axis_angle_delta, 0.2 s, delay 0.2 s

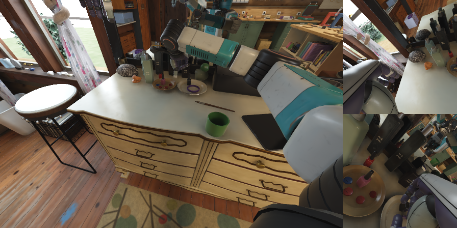R 637 -372 983, -5 -7 -100, 75 -66 1, 8, tips 17 28 103, 18 66 104, 6 35 85, -9 31 77, -18 32 69. L 578 -104 1238, 0 0 -100, -100 0 0, 93, tips 15 10 122, 21 -103 119, 4 -105 123, -13 -106 119, -28 -102 98. Camera 132 -42 1264, 63 -37 -68, -51 -86 0

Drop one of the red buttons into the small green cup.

right position: 0.5 0.2 -0.3; rotation: -0.87 0.48 -0.13 0.1; gripper: 1.1; thumb: 0.1 -0.1 0.0; index: 0.0 0.2 0.2; middle: 0.0 0.0 0.2; ring: 0.0 0.0 0.2; little: 0.0 0.1 0.2
left position: 0.0 0.0 0.0
